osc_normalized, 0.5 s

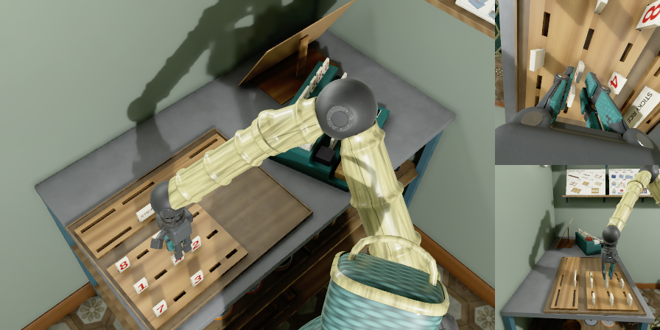R 624 107 90, 0 0 -100, 98 20 0, 22. Base. Camera -47 294 1337, 52 -31 -80, -52 -85 0

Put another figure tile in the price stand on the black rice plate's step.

[-0.001, 0.004, -0.107, -0.013, -0.006, 0.000, 0.60, 0.000, 0.000, 0.000]
